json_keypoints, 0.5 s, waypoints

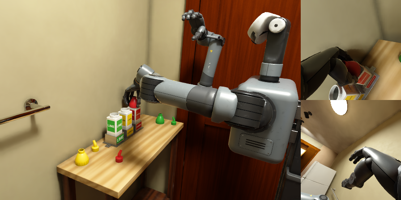R 367 -39 573, -4 95 -32, 12 32 94, 68, tips 17 4 124, 27 89 125, 6 89 125, -16 89 121. L 696 -86 159, -1 1 -100, -97 26 1, 48, tips 16 -16 124, 27 -81 125, 6 -81 125, -15 -75 121. Base. Camera 18 837 521, 51 -82 -28, -84 -54 4
{"right": {"points": [372.1, -152.6, 611.1, 362.0, -53.3, 531.1, 372.2, -24.8, 614.1], "thumb": [16.7, 4.3, 123.6], "index": [27.4, 88.9, 124.7], "middle": [5.6, 89.3, 124.8], "ring": [-16.3, 88.7, 121.2]}, "left": {"points": [697.3, -86.7, 278.9, 663.0, -77.0, 159.3, 728.9, -94.8, 158.5], "thumb": [16.1, -16.0, 123.7], "index": [26.6, -80.7, 124.8], "middle": [5.6, -80.6, 124.6], "ring": [-15.1, -74.7, 121.4]}, "base": [0.0, 0.0, 0.000]}

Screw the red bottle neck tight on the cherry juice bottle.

{"right": {"points": [372.0, -154.0, 611.1, 361.7, -55.2, 530.4, 373.3, -26.1, 613.6], "thumb": [16.9, 3.8, 123.6], "index": [27.8, 88.3, 124.7], "middle": [5.6, 89.0, 124.8], "ring": [-16.8, 88.8, 121.2]}, "left": {"points": [698.7, -85.2, 278.9, 684.1, -61.9, 159.1, 711.3, -107.7, 158.7], "thumb": [17.0, -26.5, 121.8], "index": [25.7, -72.2, 123.8], "middle": [5.6, -74.4, 123.8], "ring": [-15.2, -73.2, 121.4]}, "base": [-0.1, 0.0, 0.000]}
